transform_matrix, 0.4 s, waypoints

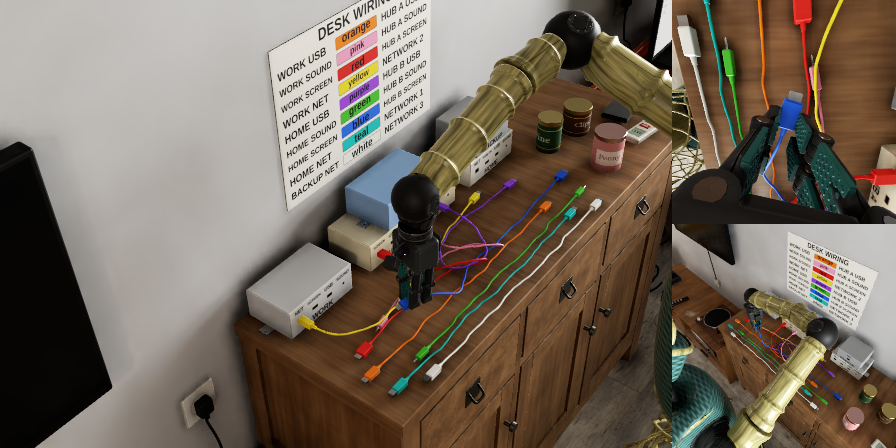R 594 254 70, 0 0 -100, 95 -31 0, 19. Camera -136 1241 1211, 54 -57 -62, -76 -65 -6
matrix: 0.310 0.951 0.001 0.594 0.951 -0.310 0.000 0.254 0.000 0.001 -1.000 0.070; gripper: 0.019

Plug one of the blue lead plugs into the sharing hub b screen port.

matrix: 0.787 0.617 -0.006 0.617 0.617 -0.787 -0.002 0.213 -0.006 -0.002 -1.000 0.104; gripper: 0.000
